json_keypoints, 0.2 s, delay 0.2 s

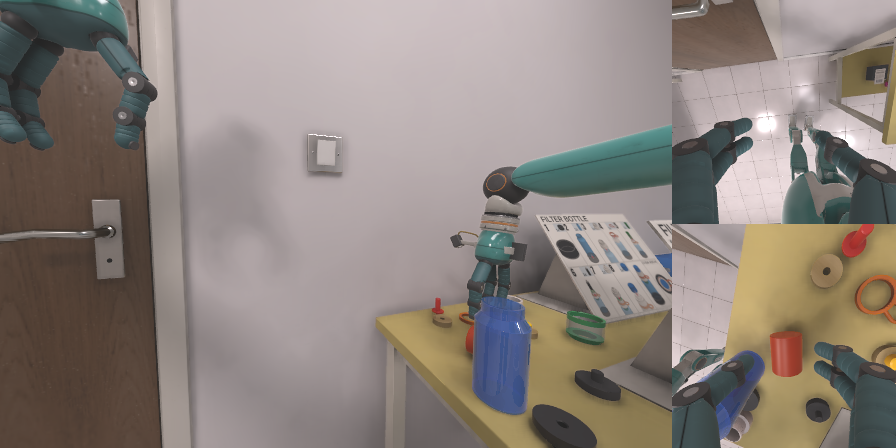R 574 -348 94, -1 16 -99, 50 -86 -14, 66, tips 0 -42 146, 12 41 147, -12 41 147. L 456 212 359, 0 1 -100, 0 -100 -1, 69, tips 0 44 146, 12 -42 147, -12 -42 147. Base. Camera 197 -12 282, 99 -13 -7, -13 -99 0
{"right": {"points": [575.4, -367.3, 212.5, 552.9, -311.3, 100.3, 595.4, -384.7, 87.9], "thumb": [0.0, -41.8, 145.7], "index": [11.5, 41.0, 146.5], "middle": [-11.5, 41.2, 146.9]}, "left": {"points": [456.3, 211.2, 479.0, 455.8, 167.4, 358.8, 455.7, 256.3, 359.3], "thumb": [0.0, 43.5, 145.6], "index": [11.5, -42.4, 146.8], "middle": [-11.5, -42.4, 146.8]}, "base": [0.0, 0.0, 0.000]}

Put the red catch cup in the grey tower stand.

{"right": {"points": [568.1, -367.3, 183.1, 545.4, -311.3, 70.9, 588.2, -384.8, 58.5], "thumb": [0.0, -41.9, 145.7], "index": [11.5, 41.3, 147.0], "middle": [-11.5, 41.2, 147.1]}, "left": {"points": [456.2, 211.0, 479.3, 455.6, 166.9, 359.1, 455.6, 256.4, 359.5], "thumb": [0.0, 43.7, 145.0], "index": [11.5, -42.5, 146.9], "middle": [-11.5, -42.6, 146.9]}, "base": [-0.1, -0.3, 0.000]}
